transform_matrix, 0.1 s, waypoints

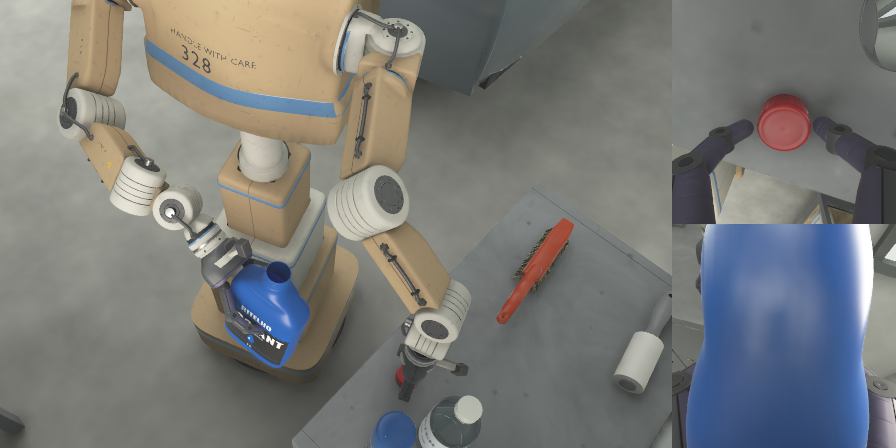R 442 242 211, 29 80 -52, 96 -22 18, 59, tips 0 -43 146, 0 33 146. L 385 501 26, -1 0 -100, 100 8 -1, 52, tips 0 33 146, 0 -35 147. Camera 752 446 1137, -48 -16 -86, -38 92 5
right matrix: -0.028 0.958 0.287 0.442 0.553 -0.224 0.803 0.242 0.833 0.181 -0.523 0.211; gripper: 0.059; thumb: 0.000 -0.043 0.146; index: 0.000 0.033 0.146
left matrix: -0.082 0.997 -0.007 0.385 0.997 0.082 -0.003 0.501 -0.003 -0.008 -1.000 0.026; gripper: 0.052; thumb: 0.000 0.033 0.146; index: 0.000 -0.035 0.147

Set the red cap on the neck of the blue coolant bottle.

right matrix: -0.030 0.957 0.287 0.442 0.546 -0.225 0.807 0.241 0.837 0.181 -0.516 0.212; gripper: 0.044; thumb: 0.000 -0.010 0.138; index: 0.000 -0.012 0.127
left matrix: -0.078 0.997 0.006 0.385 0.997 0.078 -0.002 0.501 -0.003 0.006 -1.000 0.022; gripper: 0.028; thumb: 0.000 0.027 0.146; index: 0.000 -0.026 0.147
